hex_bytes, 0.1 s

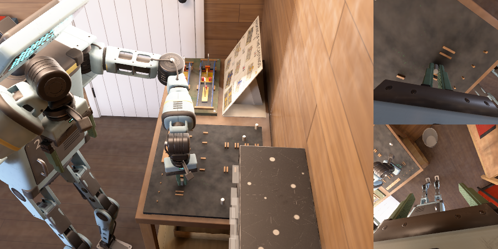R -290 634 571, 0 100 0, -47 0 -88, 110. L -67 1094 810, 0 100 0, -99 0 -14, 12. Base. Camera 1124, -3 70 71, 100 5 0

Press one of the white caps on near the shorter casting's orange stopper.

8008008008008008000007C07F4787800800800FFF800800800
